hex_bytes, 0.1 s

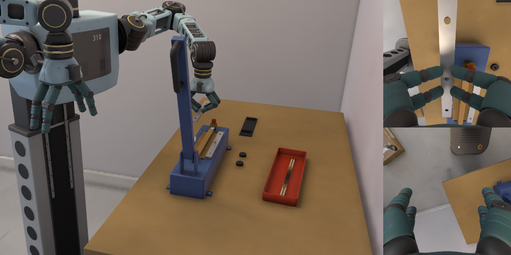R -269 336 855, 0 100 0, 57 0 82, 112, tips 19 -66 131, 19 66 131, -19 66 131, -19 -66 131. L 49 513 1381, 0 100 1, 96 0 -27, 9, tips 19 12 109, 19 -13 109, -19 -13 110, -19 13 109. Base. Camera 640, 1 38 92, 100 -3 0

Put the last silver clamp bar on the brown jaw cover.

8008008008008008000008008008008008008008008008008008008006D980C8047FC8027F2FFF800800800800800800800800800800800800800800800
